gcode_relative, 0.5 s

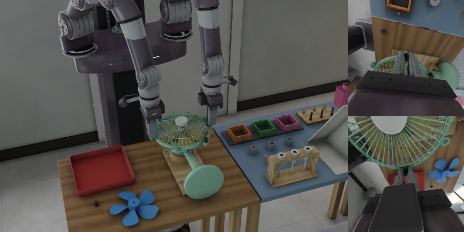R 405 -17 889, -1 0 -100, 100 0 -1, 14. L 403 203 889, 0 0 -100, 100 1 0, 14. Base. Camera 1607 -293 1792, -79 24 -56, 30 95 -3

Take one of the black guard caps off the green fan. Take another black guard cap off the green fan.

T1 G91 G1 X-1.8 Y-1.5 Z16.1 A-0.1 B0.1 C0.0 S0.0
T2 G91 G1 X2.5 Y1.3 Z16.3 A-0.2 B0.1 C-1.0 S0.0
